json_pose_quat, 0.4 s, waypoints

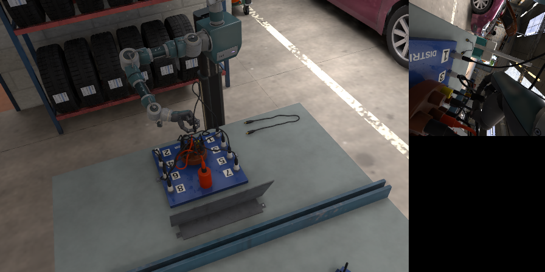R 453 -376 136, 90 22 -37, -23 97 2, 3, tips 18 34 106, 19 58 108, 7 45 63, -10 42 56, -22 42 51. Base. Camera 1646 -862 1283, -67 30 -68, 48 87 -9
{"arm": {"position": [0.453, -0.376, 0.136], "rotation": [0.554, -0.091, 0.824, 0.075], "gripper": 0.003, "thumb": [0.018, 0.034, 0.106], "index": [0.019, 0.058, 0.108], "middle": [0.007, 0.045, 0.063], "ring": [-0.010, 0.042, 0.056], "little": [-0.022, 0.042, 0.051]}, "base": [0.000, 0.000, 0.000]}

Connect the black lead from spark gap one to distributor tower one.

{"arm": {"position": [0.469, -0.377, 0.120], "rotation": [0.552, -0.081, 0.826, 0.077], "gripper": 0.000, "thumb": [0.020, 0.049, 0.097], "index": [0.022, 0.041, 0.097], "little": [-0.021, 0.041, 0.052]}}
